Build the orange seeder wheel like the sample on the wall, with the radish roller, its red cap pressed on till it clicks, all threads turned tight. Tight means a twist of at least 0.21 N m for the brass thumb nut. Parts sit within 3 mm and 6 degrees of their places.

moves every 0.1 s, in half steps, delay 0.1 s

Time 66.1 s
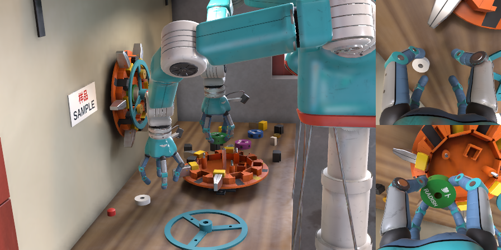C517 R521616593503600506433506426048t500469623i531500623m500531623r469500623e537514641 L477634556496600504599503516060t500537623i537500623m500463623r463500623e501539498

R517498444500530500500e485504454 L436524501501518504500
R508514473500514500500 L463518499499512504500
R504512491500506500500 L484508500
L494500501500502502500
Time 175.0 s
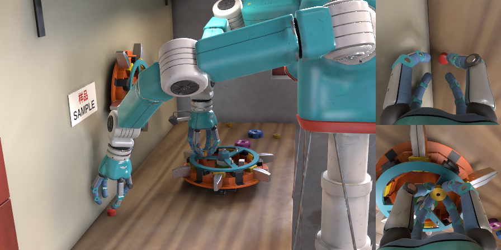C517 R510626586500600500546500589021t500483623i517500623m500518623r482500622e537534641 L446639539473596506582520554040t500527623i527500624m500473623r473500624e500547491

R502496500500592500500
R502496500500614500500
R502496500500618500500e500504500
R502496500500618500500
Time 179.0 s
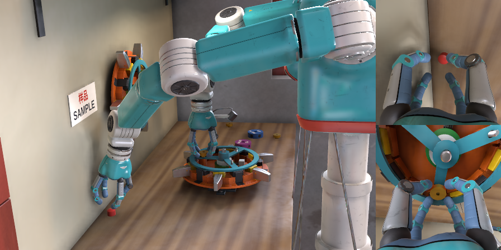C517 R509626586500600500431500428033t500477623i523500623m500523623r477500623e539541645 L446639539473596506582520554040t500527623i527500624m500473623r473500624e500547491

R502498500500380502500
R502498500500380500500
R502498500500382500500
R502498500500382500500
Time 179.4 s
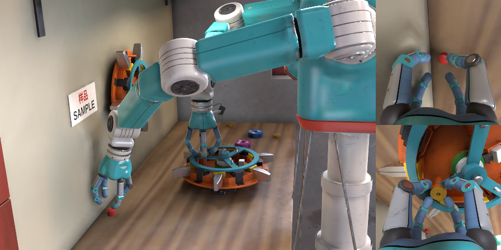C517 R509626586500600500513500401033t500477623i523500623m500523623r477500623e538538644 L446639539473596506582520554040t500527623i527500624m500473623r473500624e500547491

R502496500500382500500e497488495
R502496500500382502500
R502496500500382502500
R502498500500382500500
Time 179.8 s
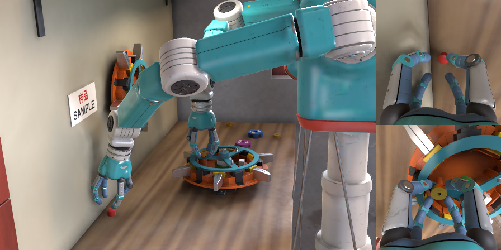C517 R510626586500600500590500456033t500477623i523500623m500523623r477500623e537536642 L446639539473596506582520554040t500527623i527500624m500473623r473500624e501547491

R502498500500382500500e497490495
R502498501500380500500
R502496501500380502500t500504500i497500500m500495500r503500500
R502496500500382500500t500505500i496500500r504500500
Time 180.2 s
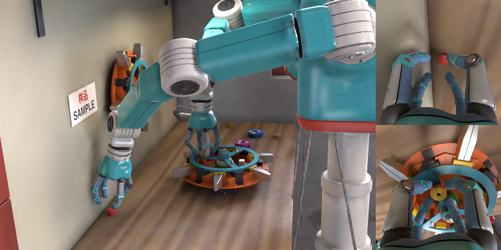C517 R510626586500600500595500531033t500477623i523500623m500523623r477500623e537535642 L446639539473596506582520554040t500527623i527500624m500473623r473500624e500547491

R502498500500390500500t500505500m500495500r504500500e496490493
R502498500500426500500t500505500i496500500m500494500r504500500
R502496500500466500500t500499500i496500500m500497500r504500500
Rt500501500i499500500m500497499r501500500
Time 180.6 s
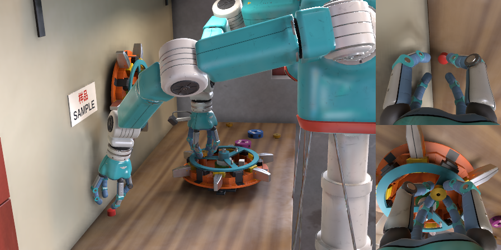C517 R510626586500600500549500587024t500482624i520500623m500519624r481500623e536533641 L446639539473596506582520554040t500527623i527500624m500473623r473500624e500547491

Rt500506497i494500497m500491496r507500497
Rt500511495i488500494m500485493r513500494
Rt500513494i484500492m500482491r516500492
R502496500500508500500t500514493i482500491m500480489r518500490 L502500500
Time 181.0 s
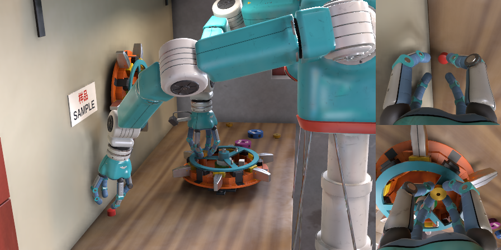C517 R510626586501600500545500589022t500482623i518500623m500518624r482500623e536533641 L446639539473596506582520554040t500527623i527500624m500473623r473500624e500547491

R502496500500548500500t500517490i478500487m500475484r523500486 L504512501
R502496500500592500500t500518490i477500487m500475484r523500486 L504524501t500495500i495500500m500505500r505500500
R502496500500614502500 L504528499i494500500r506500500
R502496500500618502500e500502500 L504528499t500494500i494500500m500506500r506500500
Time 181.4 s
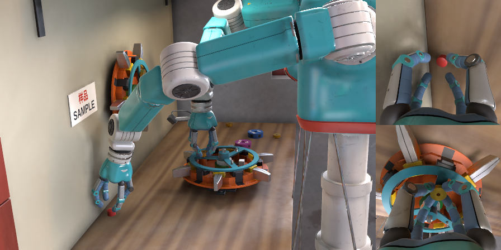C517 R510626586501600500580500560020t500483623i517500622m500517623r483500622e537535642 L447643539473596506582519554036t500524623i525500624m500475623r475500624e502551492

R502496500500618500500 L502516500t500495500i494500500m500506500r506500500
R502496500500618500500 Lt500495500i494500500m500506500r506500500
R502496500500620500500 L500498500t500495500i494500500m500506500r506500500
R502496500500620500500e503508503 L502500500t500495500i493500500m500506500r506500500
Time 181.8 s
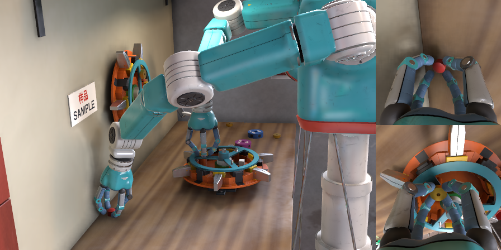C517 R510626586500600500599500488020t500483623i517500622m500517623r483500622e537536642 L447646539473596506582520554024t500519623i519500624m500481624r481500624e503553493

R502496500500618500500 Lt500494499i496500499
R501496498500618500500e500504500 Lt500494497i489500494m500510495r510500495
R502496500500618500500 Lt500488493i480500488m500520488r520500488
R501496498500618500500 L502500500t500483489i473500482m500527481r527500482
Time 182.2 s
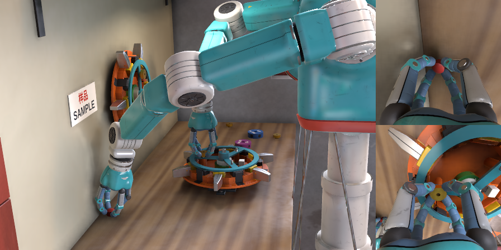C517 R510626586500600500553500415020t500483623i517500622m500517623r483500622e537537643 L447646539473596506582520554018t500515624i516500624m500484624r484500624e503554493

R501496498500618500500e502512501 Li474500483m500526483r526500483
R501496498498618500500
R501496498498620500500e503510503
R501496498500620500500 Li476500485
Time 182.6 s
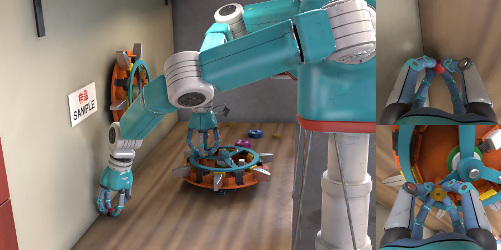C517 R510626586500600500459500409020t500483623i517500622m500517623r483500622e538540644 L447646539473596506582520554016t500514622i514500623m500485623r485500623e503554494

R501496498500618500500
R501496498498618500500e502510501
R500496498498618500500
R500496498500618500500
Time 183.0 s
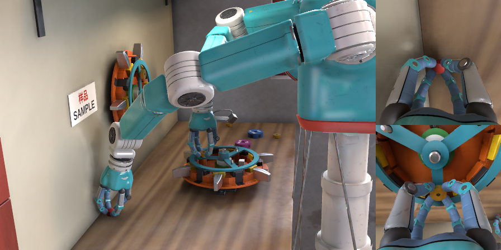C517 R510626586500600500407500463020t500483623i517500622m500517623r483500622e539542645 L446646539473596506582520554016t500514622i514500623m500485623r485500623e503554494

R501496498500620500500
R501496498500620500500e505516503
R500496498498618500500
R500496498498618500500e505514505
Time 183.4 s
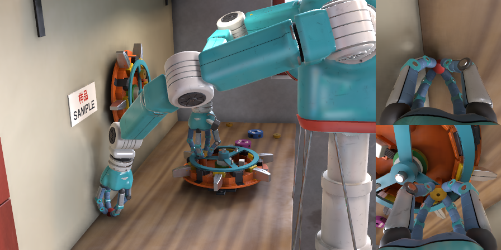C517 R510626586500600501412500548020t500483623i517500622m500517623r483500622e540546646 L447646539473596506582520554016t500514622i514500623m500485623r485500623e503554494

R501496498500620500500
R501496498500612500500
R501496498500572500500
hold
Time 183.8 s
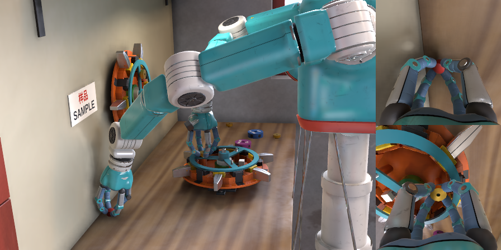C517 R510626586500600500478500598020t500484623i516500622m500517623r483500622e542549647 L446646539473596506582520554015t500514622i514500623m500485623r485500623e503554493

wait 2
Rt500509496i488499495m500486494r513499494 Lt500486492i479500487m499522486r523500485
Rt500499500i499500500m500499500r501500500 Lt500487493i481499489m499520488r522499487
Rt500498500i501500500m500501500r499500500 Lt500488494i482499490m499519489r520499488
R502496500t500497500i503500500m500502500r498500500 Lt500489494i483499491m499518490
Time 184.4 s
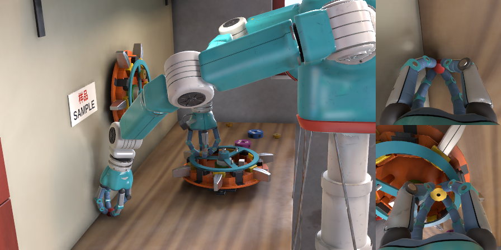C517 R510626586500600500489500599022t500483623i517500623m500519624r482500623e542550647 L446646539473596506582520554016t500514622i514500623m500485623r485500623e503554493

Rt500497499i503500499m500503499r497500499 Lm499518490r519499489
Rt500495500i505500500m500505499r496500500 Li484499491m499517490
Rr496500500 Lt500490495i484499492m499517491r518499490
R500498500i504500501m500503500 Lm499517491
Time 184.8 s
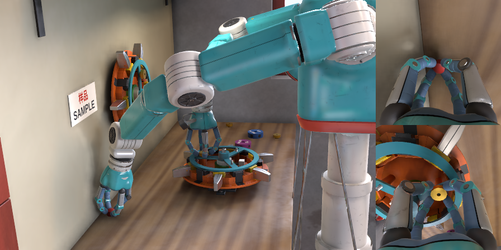C517 R510626586500600500490500599032t500478623i521500622m500523623r477500623e542550647 L447646539473596506582520554016t500514623i514500623m500485623r485500623e503554493

Rt500498500 L504490499
L504474499i485499492m499517491r518499490
R502488500 L518458508t500492495i488499494m499513493r515499491
R502470500e497478505 L543448522t500494497i492499496m499509496r511499494
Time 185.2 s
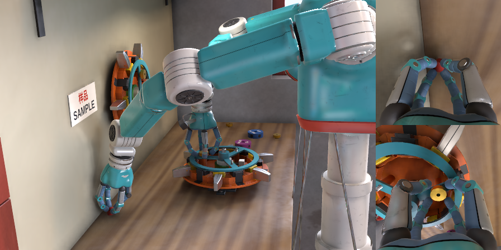C517 R509626586500600500490500600036t500476623i524500623m500525623r475500623e542550647 L447644539473596506582519554013t500514622i513500623m500487622r486500622e502551492

R506462517500492500500t500496500i504500500m500504500r496500500 L567450537500498500500t500499500m500502499r502500500
R514468548500478500500 L583458545t500499500i496500498m500503499r502500500
R519482578500464500500i504500500 L593466551500496498500t500501503i501500503m500498503r497500504
R522500598500454500500 L595466553r498500503
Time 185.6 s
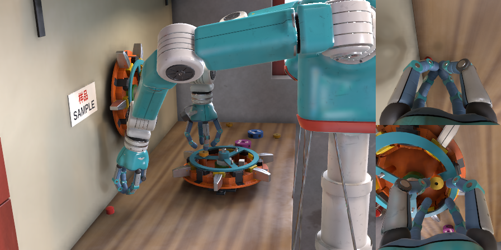C517 R511620591500600500483500598041t500472623i527500623m500527623r473500623e543545651 L459635546472596506581520555004t500510620i507500620m500492620r493500620e499538493

R524512605500448500500 L595468551500496500500t500499502i500500502m500500502r500500502
R524514605500448500500e556478567 L593468551t500496501i497500501m500503501r503500501
R523512591500454500500 L583472545t500495500i496500500m500504500r504500500
R512504550500474500500 L547482523t500494500i495500500m500505500r505500500
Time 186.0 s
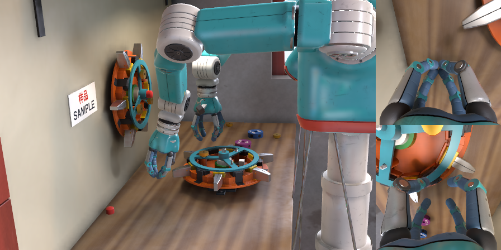C517 R515622613500600500449500586044t500471623i529500623m500529623r472500623e554541667 L479628557472596505580520557005t500509623i508500623m500491623r491500623e501530500

L514492505i495500499m500506499r505500499
Lt500494497i492500496m500507496r507500496
R500498502500498500500 Lt500493496i491500495m500509496r509500496
R507498519500492500500 L490498494501500504500t500493496
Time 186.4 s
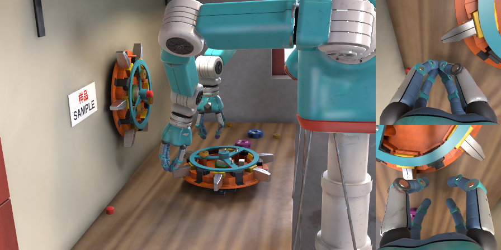C517 R517623619500600500439500579044t500471623i529500623m500529623r472500623e558539670 L485626560472596505580520557001t500507625i507500625m500492624r493500624e502528503

R512498538500482500500 L476500487502500508500
R516504564500468500500 L453506475503502514500m500508496
R520510590500456500500 L432514465505502519500
R524514607500450500500 L419518462506502523500i492500496r507500496
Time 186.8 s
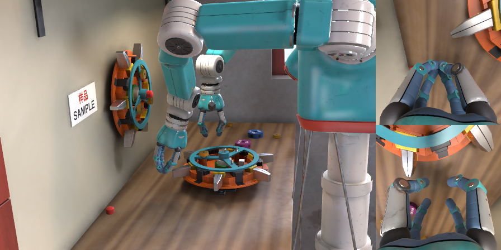C517 R518623627500600500429500570044t500471623i529500623m500529623r472500623e563538675 L479627558467594507579524557001t500507624i507500624m500493624r493500624e501528501

R525516611500446500500 L414520459506502525500
R525516611500444502500e555482530 L411520456504502526500t500494497
R525514611500444502500 L413520458504502526500m500507496
R526514613500444500500 L418518460504502524500
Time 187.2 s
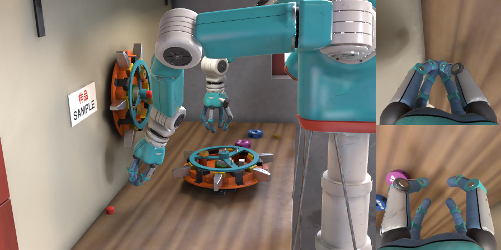C517 R524627651500600500407500538044t500471623i529500623m500529623r472500623e576535683 L460632549451586511574535557001t500507624i507500624m500493624r493500624e499534495

R526516613500444500500 L429518464505502521500
R526516613502444500500 L448516474504502516500i493500496
R525516611502444500500 L469514485502502510500
R523516612500444500500 L488506495
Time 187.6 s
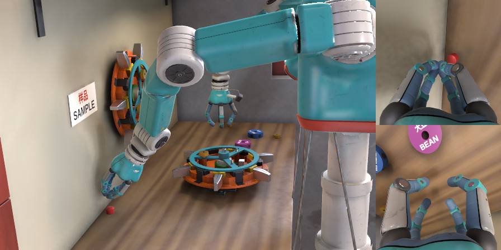C517 R529631676500600500400500498044t500471623i529500623m500529623r472500623e586534686 L444636542439578514569544557001t500507624i507500624m500493624r493500624e499542490

R526516613500444500500 Lt500495496r506500496
R526514613502444500500
R525514611502444501500
R524514607500446500500e495532495
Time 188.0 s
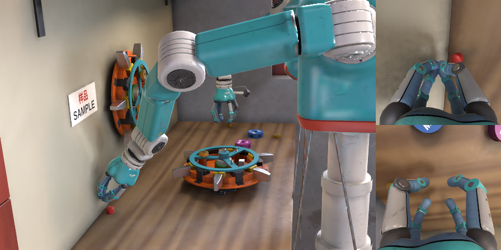C517 R534635700500600500409500458044t500471623i529500623m500529623r472500623e590537688 L443637541437576515569545557001t500507624i507500624m500493624r493500624e500543490

R522514598500450500500e485536491 Lr506500497
R516514572502462500500 Lm500506496
R511512545502476500500 Li494500496
R507506521502488500500
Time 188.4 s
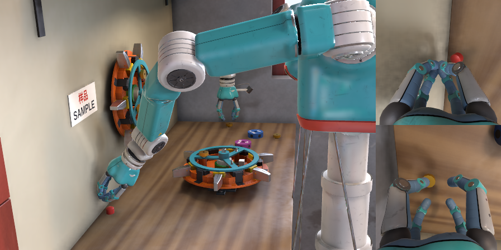C517 R538638720500600499429499430044t500471623i529500623m500529623r472500623e588545686 L443637541437577515569545557001t500507623i507500624m500493624r493500623e500543490

Li494500497
hold
hold
R502512501 L504512501
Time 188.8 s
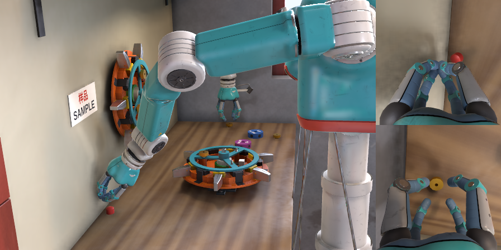C517 R539639723500600500432500426044t500471623i529500623m500529623r472500623e587547685 L443637541437577515569545557001t500507623i507500624m500493623r493500623e500543490

R503526505t500503500i496500500m500496500r504500500 L507528502
R503534503t500504500i495500500m500495500r505500500 L505532503t500495497
R502528500i495500500 L503522503
R502516500t500504500i495500500m500495500r505500500 L502512501i494500497
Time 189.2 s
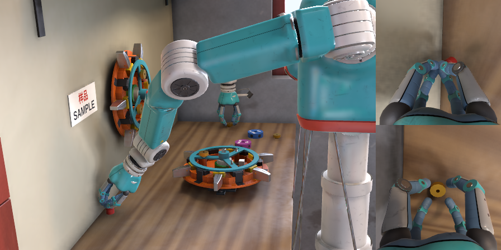C517 R539645724500600500432500426037t500474623i526500623m500525623r475500623e585552683 L443643542437577514568545557001t500507623i507500624m500493623r493500623e501548491

R502502500t500504500i495500500m500495500r505500500 L506504499t500496498r505500497
Rt500504500i495500500m500495500r505500500 L515500492t500491495i488500493m500512493r511500493
R502498500t500504500i495500500m500495500r505500500 L523498486t500487493i482500489m500518489r517500489e495488489
Rt500504500i495500500m500495500r505500500 L531496482t500490495i486500492m500513493r513500493
